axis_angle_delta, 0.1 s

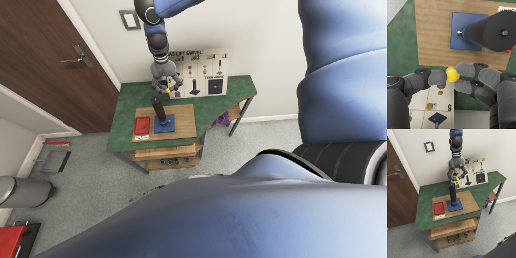R 660 -29 233, 1 1 -100, 17 99 1, 12, tips 0 -19 158, 15 16 161, -15 15 160. Base. Camera 120 -22 762, 46 -13 -88, -26 -96 0

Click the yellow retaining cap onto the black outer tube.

position: -2.3 2.8 3.4; rotation: -0.19 0.97 0.14 0.5; gripper: 0.0; thumb: 0.0 1.1 -0.5; index: 0.0 -1.2 -0.7; middle: 0.0 -1.2 -0.7
base: 0.0 0.0 0.0
